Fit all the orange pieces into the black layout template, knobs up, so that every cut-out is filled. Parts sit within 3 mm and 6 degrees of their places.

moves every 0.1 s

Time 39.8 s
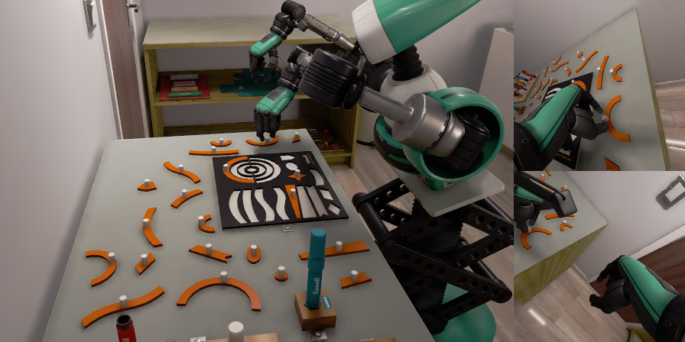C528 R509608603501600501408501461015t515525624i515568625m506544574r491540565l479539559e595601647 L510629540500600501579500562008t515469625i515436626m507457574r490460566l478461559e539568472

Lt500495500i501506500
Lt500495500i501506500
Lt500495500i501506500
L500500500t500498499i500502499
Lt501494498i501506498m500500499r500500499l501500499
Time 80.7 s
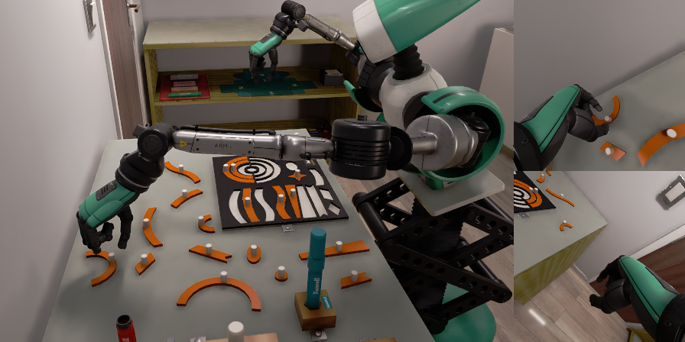C528 R509608603501600501408501461015t515525624i515568625m506544574r491540565l479539559e595600647 L439625414500600499595500532016t515474625i515432626m506456574r490460566l478461559e547582423

hold
L500507500t500495500i500506500
L500514499t500494500i500507500
L500516499i501507500
L500511500t500495500i501507500
Lt500495500i501507500
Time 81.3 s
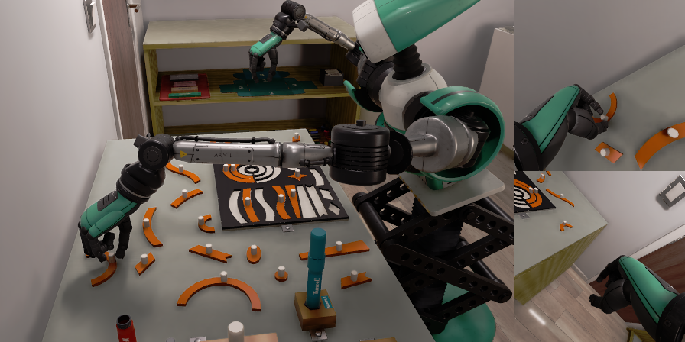C528 R509608602501600501408501461015t515525624i515568625m506544574r491540565l479539559e595600647 L438630414500600499595500532005t515468625i516440626m506456574r490460566l478461559e547584423

L500501500t500495500i500507500
Li500506500
Lt501495498i501507497
Lt501492497i502509496m500500497r500500497l501500497
Lt501491497
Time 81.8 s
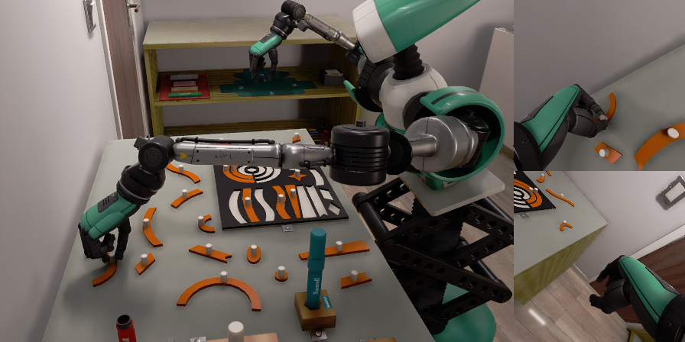C528 R509608603501600501408501461015t515525624i515568625m506544574r491540565l479539559e595600647 L438630414500600499595500532001t515466625i516444626m506456573r490460565l479461559e547584423

Lm500500497r500500497
Lt501493498m500500497r500500497l501500497
Lm500500497
Lm500500497r500500497
Lm500500497r500499498l500499498
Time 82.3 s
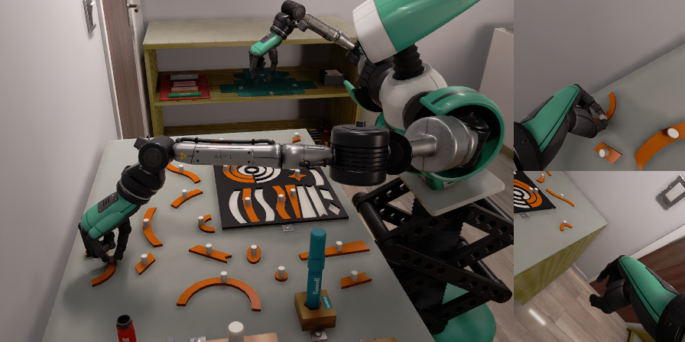C528 R509608603501600501408501461015t515525624i515568625m506544574r491540565l479539559e595600647 L438630414500600499595500532001t515466624i517444626m506456568r491460560l479461554e547584423

hold
Lm500500497r499499499
L501494500
L501485500r499499499l500499499
L506476507500501500500
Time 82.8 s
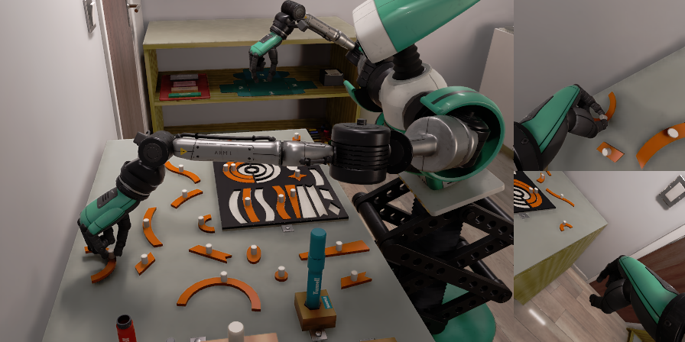C528 R509608602501600501408501461015t515525624i515568625m506544574r491540565l479539559e595600647 L439627414500600499595500532001t515466624i517444626m506456565r490459558l479459553e547584423

L516471520500502500500
L527475533500503500500e524478478
L535484541500504500500e527479476
L539494546500504499500
L540498548500504499500
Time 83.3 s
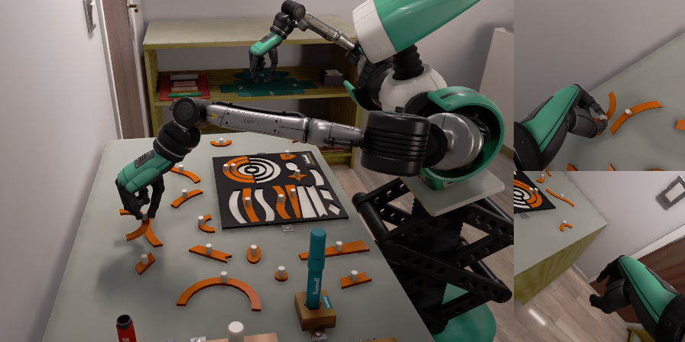C528 R509608603501600501408501461015t515525624i515568625m506544574r491540565l479539559e595600647 L453618432499600499596501526001t515466624i517444626m506456565r490459558l478459552e558575414

L541500548500505499500
L541500547500505499500e516492490
L540500547500505498500e512492494
L540500548500504498500e508491498
L540501549500504498500e505492500
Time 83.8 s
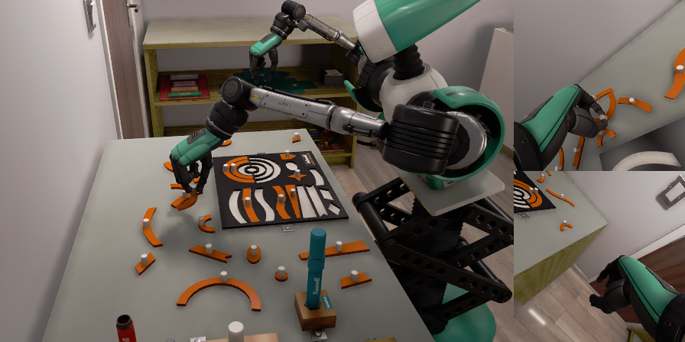C528 R509608603501600501408501461015t515525624i515568625m506544574r491540565l479539559e595600647 L473619456500600498598500519001t515466624i517444626m506456565r490459558l478459552e565571409

L540500548500505499500e504492501
L540500548500505499500e501489505
L541500548500505499500
L540499548500504499500
L540499547500504499500
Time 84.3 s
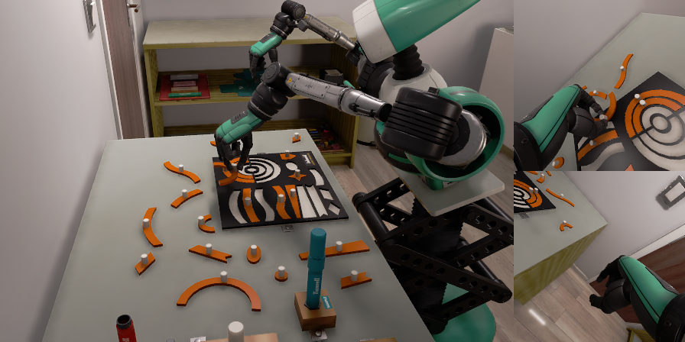C528 R509608603501600501408501461015t515525624i515568625m506544574r491540565l479539559e595600647 L492618480500600498599500511001t515466624i517444626m506456565r490459558l478459552e565566411

L539500547500505499500
L539501547500505499500e489484521
L536505543500504499500
L530511535500503499500
L520516524500502499500
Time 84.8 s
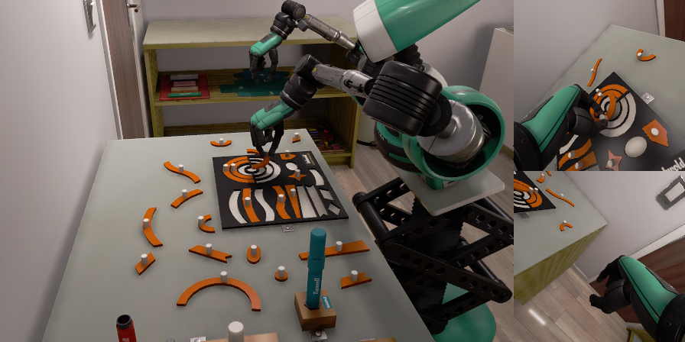C528 R509608603501600501408501461015t515525624i515568625m506544574r491540565l479539559e595600647 L510622501501600497600499505001t515466624i517444626m506456565r490459558l478459552e560560421

L509517511
L503513503
L500508500
L500503500
hold
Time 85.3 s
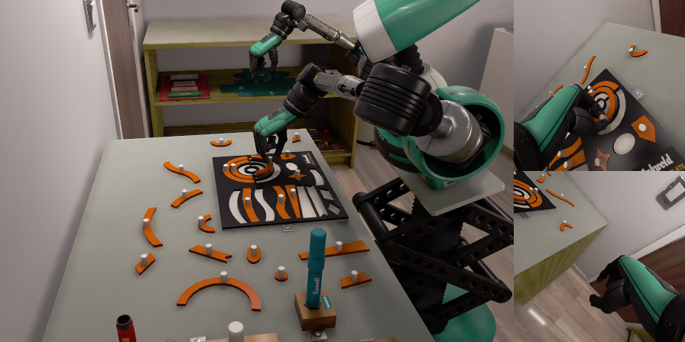C528 R509608603501600501408501461015t515525624i515568625m506544574r491540565l479539559e595600647 L511626502501600497600499504001t515466624i517444626m506456565r490459558l478459552e557561423

L500500500
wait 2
L500501499
L500503499499501500500
L500504499
L500504500
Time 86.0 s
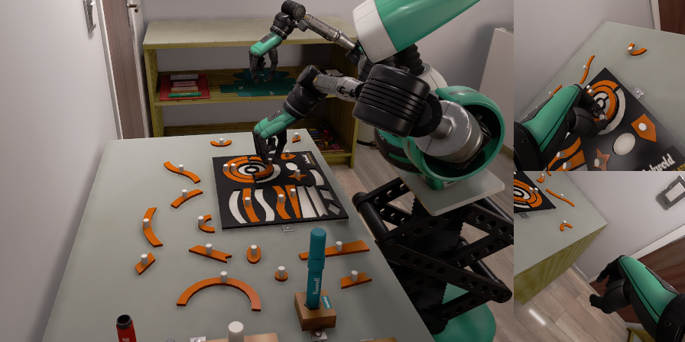C528 R509608603501600501408501461015t515525624i515568625m506544574r491540565l479539559e595600647 L511628502501600496600499503001t515466624i517444626m506456565r490459558l478459552e556561423

L500504500
L500504500
L500503500e500499501
L500502500e501498501
hold
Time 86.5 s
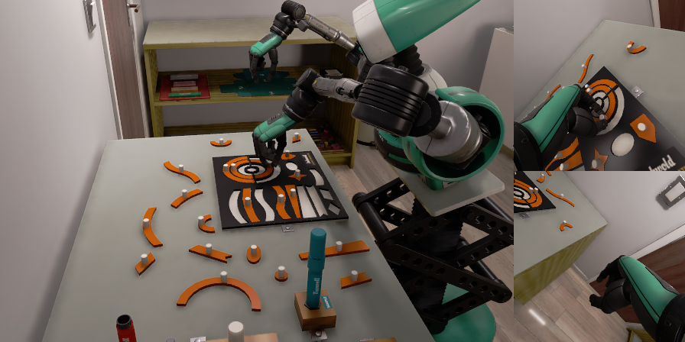C528 R509608603501600501408501461015t515525624i515568625m506544574r491540565l479539559e595600647 L511630502501600496600499503001t515466624i517444626m506456565r490459558l478459552e556561423

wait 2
L501500500
hold
Lt501494498i500505498r500499499
L500498500t500498500i500502500r500499500
L500497500t500501500i500499500r500501500
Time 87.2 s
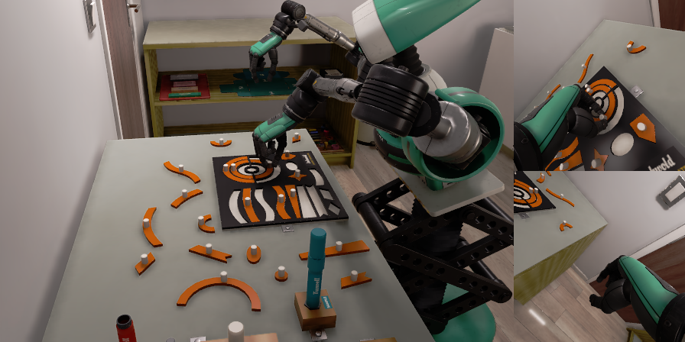C528 R509608603501600501408501461015t515525624i515568625m506544574r491540565l479539559e595600647 L511630502501600496600499503001t515466624i516443626m506456565r490458558l479459552e556561423

L500497500t500502500r500501500
Lt500502500i500499500
Lt500502500i500498500
Lt500505500i499493500m500500502r500500501l500500501
Lt500508500i499490500r500500504l500500503
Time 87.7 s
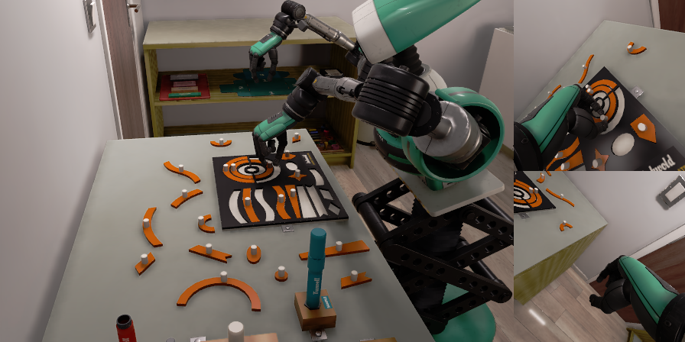C528 R509608603501600501408501461015t515525624i515568625m506544574r491540565l479539559e595600647 L511629502501600496600499503006t515469625i516440626m506456565r490459558l478459552e556561423

Lt500505500m500503504r500501504l500501503
Lm500502505r500502503
Lr500501503l501502503
hold
L500493501m500500502r500500502l501501503
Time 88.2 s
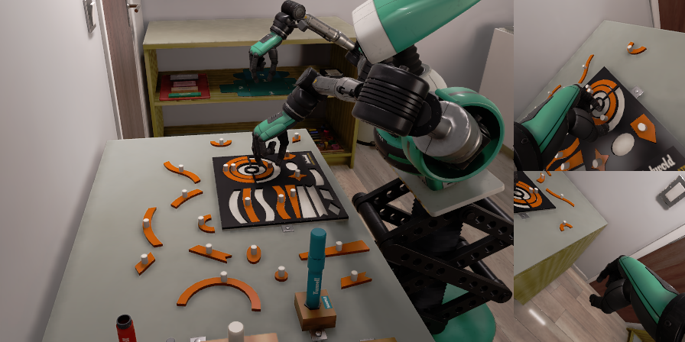C528 R509608603501600501408501461015t515525624i515568625m506544574r491540565l479539559e595600647 L511629502501600496600499503015t515475625i515432626m506458571r490461564l479461557e556561423

L499484502m500500502r500500502
L489480513501501500500
L476483527m500499502r500499501l500499501e486493525
L465489539501502501500r500499501e478495538
L461495544501502501500e476499543
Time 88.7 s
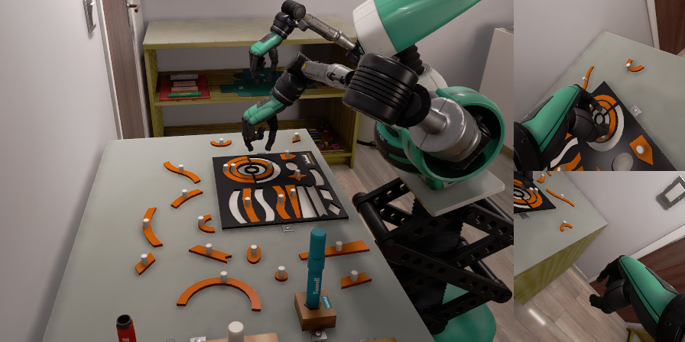C528 R509608602501600501408501461015t515525624i515568625m506544574r491540565l479539559e595600647 L505622509501600497600499502015t515475625i515432626m506458573r490460566l479461559e552559432

L459499546501502501500m500499501e475506545
L459500546502502501500e477509547
L462501543502502502500e481511544
L467503538502502502500e485513538
L475505529e490511529
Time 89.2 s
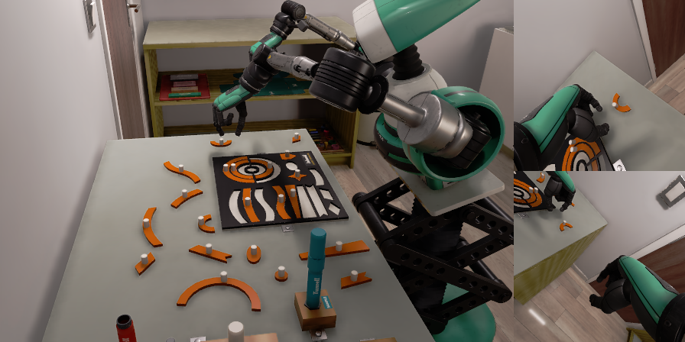C528 R509608603501600501408501461015t515525624i515568625m506544574r491540565l479539559e595600647 L483622533500600499600500498015t515475625i515432626m506457574r490460566l479461559e541563454

L483507518501501501500
L491507508
L497505503
L500503501
L501502500
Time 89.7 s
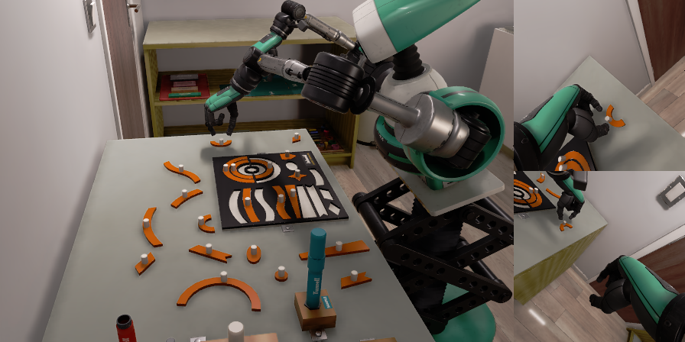C528 R509608603501600501408501461015t515525624i515568625m506544574r491540565l479539559e595600647 L479624538500600500600500498015t515475625i515432626m506457574r490460566l479461559e539566459

hold
hold
hold
L500507500t500495500i500507499
L499514500t500494500
L500515500t500494500i500507500
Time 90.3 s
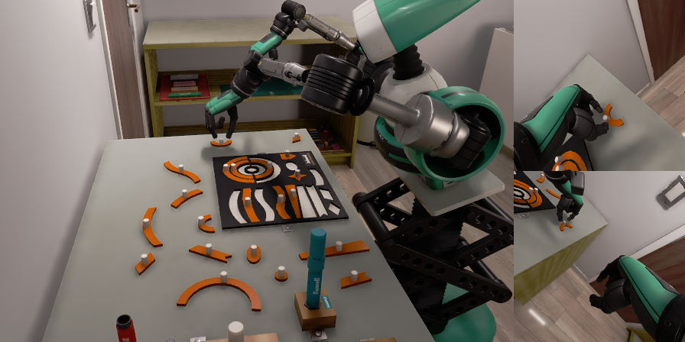C528 R509608603501600501408501461015t515525624i515568625m506544574r491540565l479539559e595600647 L479628538500600500600500497009t515471625i515437625m506457574r490460566l479461559e539567459

L500510500t500495500i500505500
L501505500t500495500i500505500
Lt500495500i501506500
L500500500t500495500i501506500
Lt501497499i501504499
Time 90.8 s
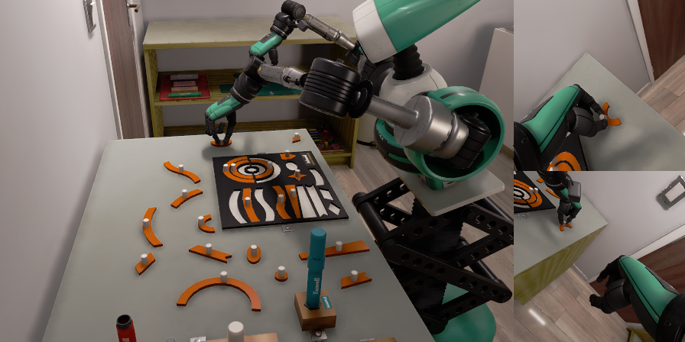C528 R509608603501600501408501461015t515525624i515568625m506544574r491540565l479539559e595600647 L479630538500600500600500498001t515465625i516443627m506457574r490460566l479461559e538568459

Lt501492497i501507497m500500497r500500497l500500498
hold
Lt500490497i501509497m500500497r500500497l501500497
Lm500500497r500500497
Lm500500497r500500497l501499498
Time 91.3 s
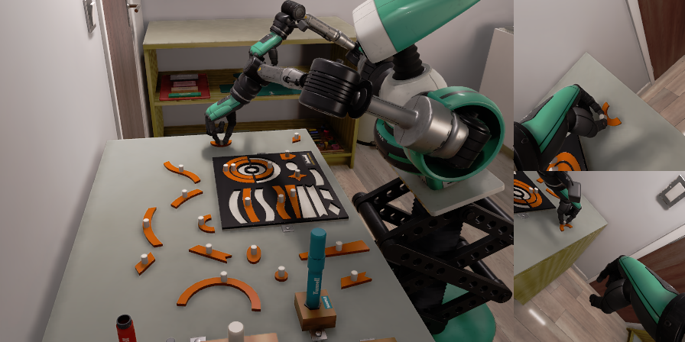C528 R509608603501600501408501461015t515525624i515568625m506544574r491540565l479539559e595600647 L479631538500600500600500497000t515464624i516443626m507456571r490460563l479461556e538568459

Lt501491498m500500497r500500497l500500498
hold
Lm500500497r500499497l500500498
hold
L500494500
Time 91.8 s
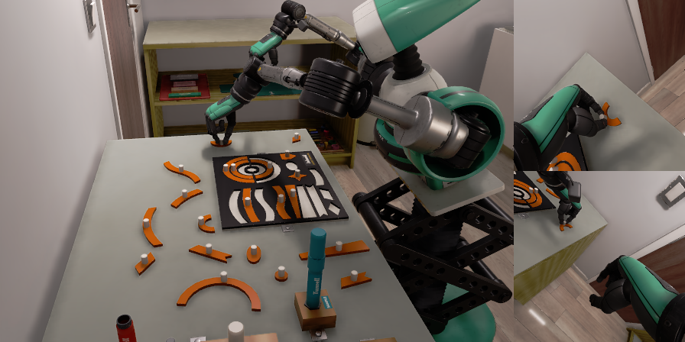C528 R509608603501600501408501461015t515525624i515568625m506544574r491540565l479539559e595600647 L479630538500600500600500497000t515464625i516443626m507456566r490459558l479460553e538568459

L500485500m500499498r500499499l500499499
L503477497500496500500e505488501
L508476491500489500500e508483500
L511479486500483500500
L513486483500480500500
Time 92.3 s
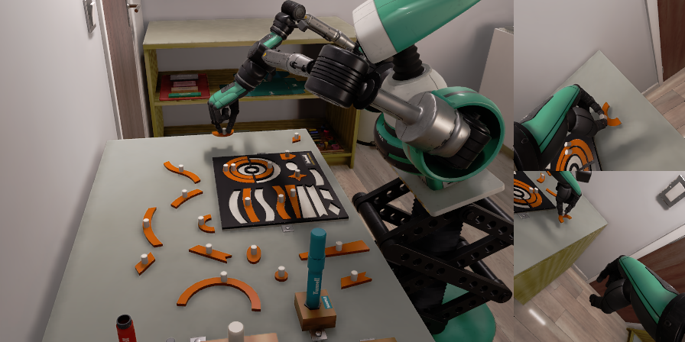C528 R509608603501600501408501461015t515525624i515568625m506544574r491540565l479539559e595600647 L482621534499600500599501514000t515464625i516443626m507455564r490458558l478459552e541563459

L513492483499479500500
L514495483499479499500
L514497483499479499500
L514498483500478500500e505492501
L514499483500478500500e504493502
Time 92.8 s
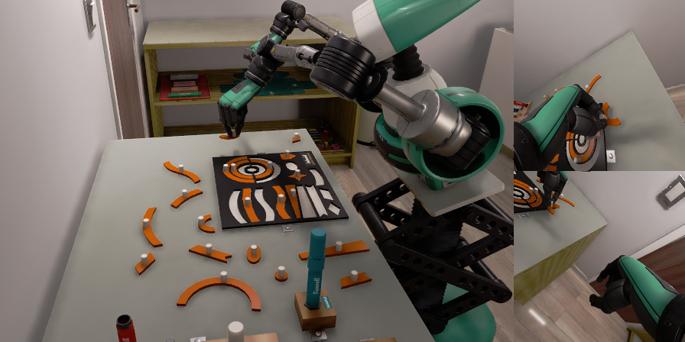C528 R509608603501600501408501461015t515525624i515568625m506544574r491540565l479539559e595600647 L489619526499600500587501549000t515464625i516443626m507455564r490458558l478459552e543559459

L514499483500479499500e504493502
L513499483499479499500
L513500483499479499500
L513500483500479500500
L513499483500479500500
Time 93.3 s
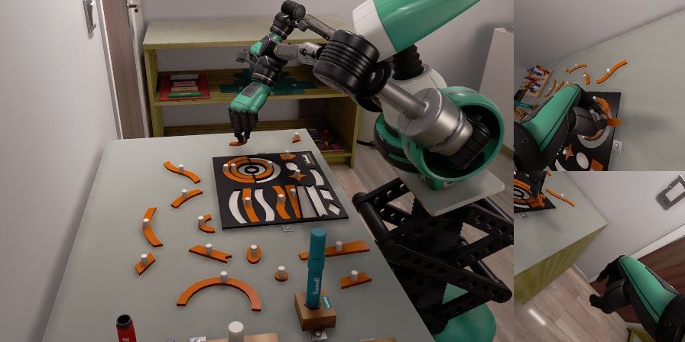C528 R509608603501600501408501461015t515525624i515568625m506544574r491540565l479539559e595600647 L495619517500600501564500577000t515464625i516443626m507455564r490458558l478459552e545556459

L513499483500479500500
L513499483499478499500
L513500483500478499500
L513501483500479499500e502497497
L513502483500479500500
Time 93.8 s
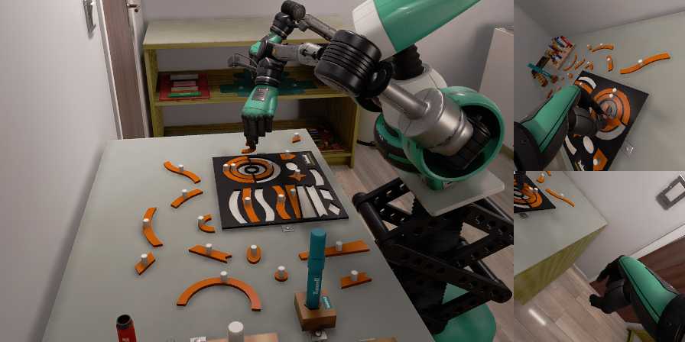C528 R509608603501600501408501461015t515525624i515568625m506544574r491540565l479539559e595600647 L502619509500600501531499595000t515464625i516443626m507455564r490458558l478459552e545556457

L513502483499479500500
L512506484500480500500e501500495
L510509485500483499500e504495498
L508512490500488499500e504494502
L505513495500494500500
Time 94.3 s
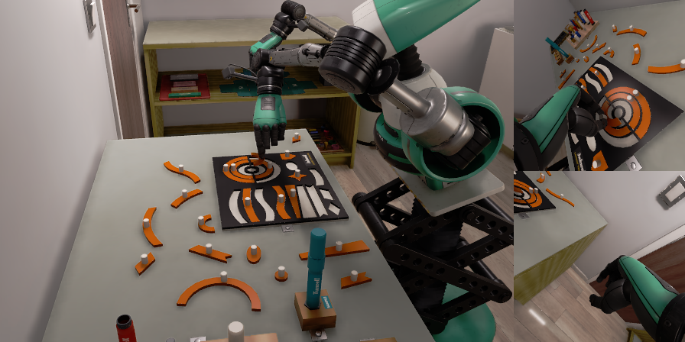C528 R509608603501600501408501461015t515525624i515568625m506544574r491540565l479539559e595600647 L507623502500600501503499600000t515464625i516443626m507455564r490458558l478459552e547554456

L502512499500498500500
L500508499
L500504500
L500502500
hold
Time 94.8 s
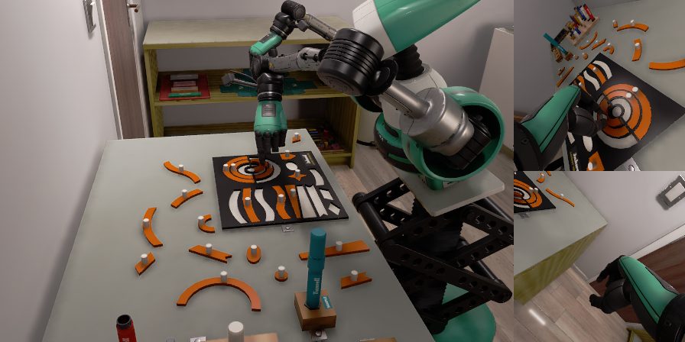C528 R509608603501600501408501461015t515525624i515568625m506544574r491540565l479539559e595600647 L507626502500600501502499600000t515464625i516443626m507455564r490458558l478459552e546555456

L500500500
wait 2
Lt502491497
hold
L500501500499500501500
L500503500
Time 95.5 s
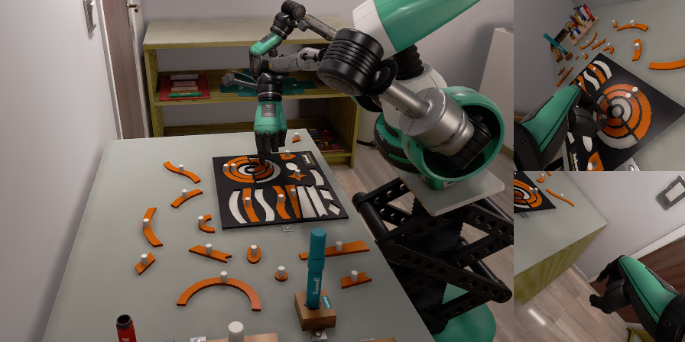C528 R509608603501600501408501461015t515525624i515568625m506544574r491540565l479539559e595600647 L507626502499600501502499600000t515464625i516443626m507455564r490458558l478459552e546555456

L500504500
L500504499
L501504499
L501504500
L500503500
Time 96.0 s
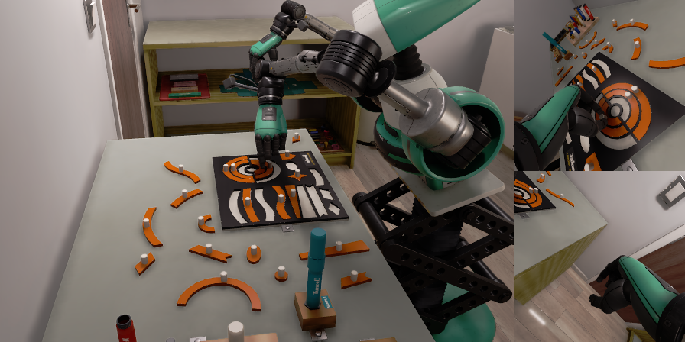C528 R509608603501600501408501461015t515525624i515568625m506544574r491540565l479539559e595600647 L507629502499600500503500600000t515464625i516443626m507455564r490458558l478459552e545556456

L500502500
hold
hold
hold
L500498500t501496499i501505499
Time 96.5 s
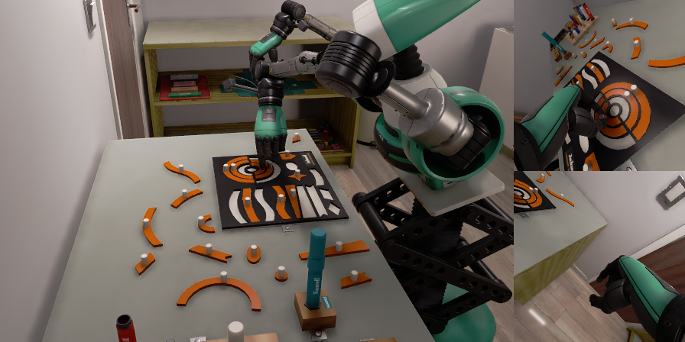C528 R509608603501600501408501461015t515525624i515568625m506544574r491540565l479539559e595600647 L507629502499600500503500600000t515464625i516443626m507455564r490458558l478459552e545556456

Lt499500500i500501500
L500498500t500501500i500499500
Lt500501500i500498500
Lt501502500
Lt500503500i499497500
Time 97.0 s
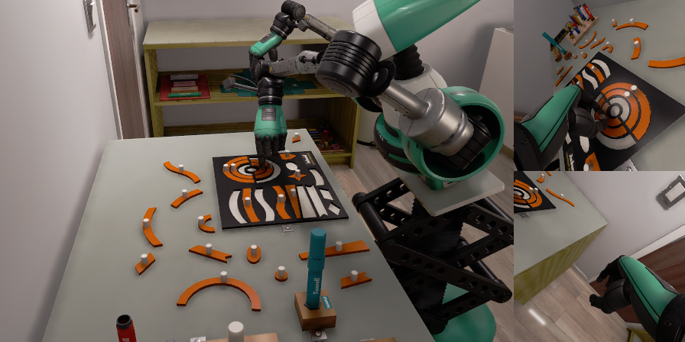C528 R509608603501600501408501461015t515525624i515568625m506544574r491540565l479539559e595600647 L507629502499600500503500600004t515467625i516441626m507455564r490458558l478459552e545556456

Lt500508499i499492499m500500502r500500502l500501502
Li499491499r500500504l501502503
Lt500505500m500502505r500501503l501501505
Lm500501504
L500494499r500500502l500500503
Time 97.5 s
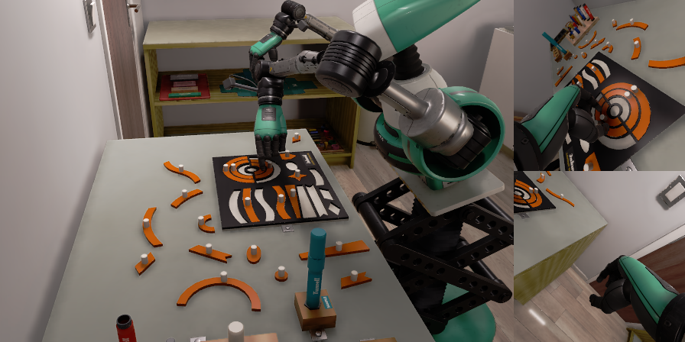C528 R509608603501600501408501461015t515525624i515568625m506544574r491540565l479539559e595600647 L507629502499600500503500600016t515475625i515431625m507457569r490459561l479461557e545556456

L499485499m500500502r500500502
L490480492500504502500m500500502l500500502
L475482481500509505500r499500502
L462488470500514506500m499500502e508496477
L454494465501516507500m499500502r500500502e508499472
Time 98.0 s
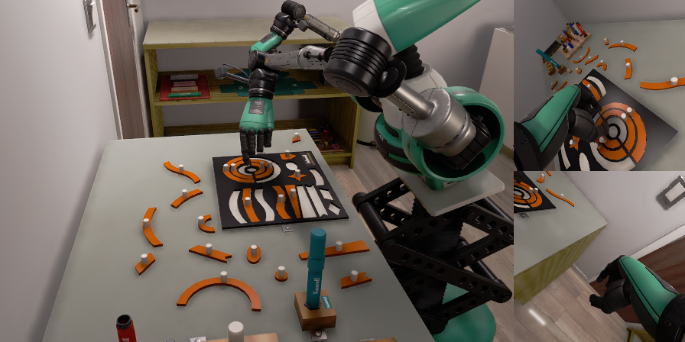C528 R509608603501600501408501461015t515525624i515568625m506544574r491540565l479539559e595600647 L496621493493600501516501599016t515475625i515431625m506457572r490459564l479461560e548554451

L452498463502518508500m500500502e507502470
L452500463502518508500m500500502r500501501e507505469
L453500463502517508500i500501500r500501501e507508469
L453501464503516508500e506511471
L458503468503515507500e505511475
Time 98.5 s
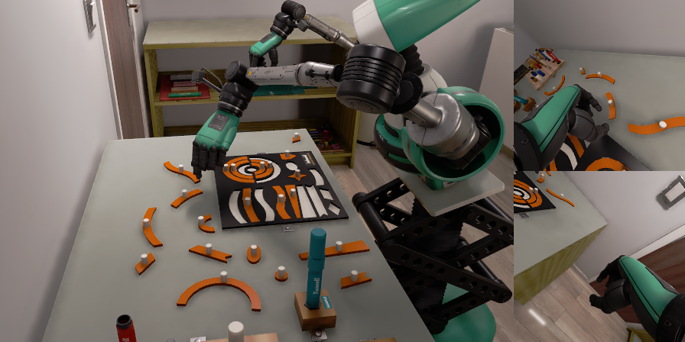C528 R509608603501600501408501461015t515525624i515568625m506544574r491540565l479539559e595600647 L472621475482598508544500590015t515475625i515431625m506457574r490460566l479461560e551557436

L468506474502512506500
L479507483502508504500
L489506492501504503500
L496505498
L500504500
